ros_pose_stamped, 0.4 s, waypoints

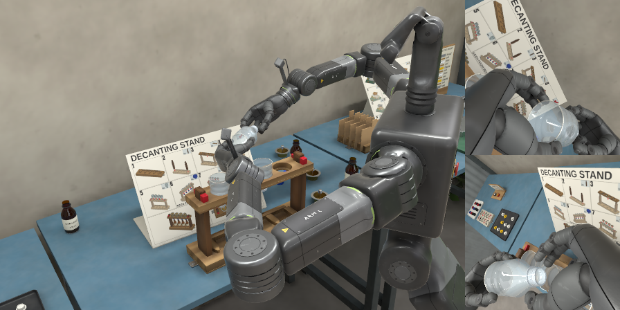R 433 -49 362, -13 94 -32, 93 0 -38, 41, tips 15 19 125, 24 74 125, 6 75 125, -10 41 62, -22 40 57. L 433 41 358, 1 -100 3, -93 0 38, 49, tips 15 -13 124, 24 -77 125, 6 -77 125, -10 -43 56, -22 -42 51. Base. Camera -87 1074 910, 42 -79 -45, -89 -45 -4
right_pose: {position: {x: 0.4331, y: -0.0490, z: 0.3620}, orientation: {x: -0.648, y: -0.492, z: -0.285, w: 0.507}}
right_gripper: {position: 0.0406}
right_thumb: {thumb_x: 0.0149, thumb_y: 0.0187, thumb_z: 0.1246}
right_index: {index_x: 0.0242, index_y: 0.0739, index_z: 0.1254}
right_middle: {middle_x: 0.0062, middle_y: 0.0747, middle_z: 0.1250}
right_ring: {ring_x: -0.0103, ring_y: 0.0411, ring_z: 0.0622}
right_little: {little_x: -0.0220, little_y: 0.0399, little_z: 0.0569}
left_pose: {position: {x: 0.4329, y: 0.0409, z: 0.3580}, orientation: {x: 0.581, y: -0.386, z: 0.403, w: 0.592}}
left_gripper: {position: 0.0492}
left_thumb: {thumb_x: 0.0151, thumb_y: -0.0130, thumb_z: 0.1242}
left_index: {index_x: 0.0236, index_y: -0.0774, index_z: 0.1252}
left_middle: {middle_x: 0.0064, middle_y: -0.0770, middle_z: 0.1251}
left_ring: {ring_x: -0.0100, ring_y: -0.0430, ring_z: 0.0557}
left_little: {little_x: -0.0220, little_y: -0.0419, little_z: 0.0506}
base: {forward: 0.0000, left: 0.0000, turn_left: 0.000}

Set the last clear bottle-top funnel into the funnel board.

right_pose: {position: {x: 0.4395, y: -0.1352, z: 0.3645}, orientation: {x: -0.677, y: -0.574, z: -0.244, w: 0.390}}
right_thumb: {thumb_x: 0.0151, thumb_y: 0.0192, thumb_z: 0.1247}
right_index: {index_x: 0.0241, index_y: 0.0740, index_z: 0.1253}
right_middle: {middle_x: 0.0062, middle_y: 0.0748, middle_z: 0.1249}
right_ring: {ring_x: -0.0103, ring_y: 0.0398, ring_z: 0.0660}
right_little: {little_x: -0.0216, little_y: 0.0396, little_z: 0.0582}
left_pose: {position: {x: 0.4170, y: -0.0014, z: 0.3528}, orientation: {x: 0.605, y: -0.564, z: 0.315, w: 0.465}}
left_gripper: {position: 0.0342}
left_thumb: {thumb_x: 0.0161, thumb_y: -0.0275, thumb_z: 0.1225}
left_index: {index_x: 0.0228, index_y: -0.0709, index_z: 0.1243}
left_middle: {middle_x: 0.0063, middle_y: -0.0694, middle_z: 0.1232}
left_ring: {ring_x: -0.0103, ring_y: -0.0424, ring_z: 0.0560}
left_little: {little_x: -0.0214, little_y: -0.0415, little_z: 0.0509}
base: {forward: 0.0000, left: 0.0001, turn_left: 0.000}
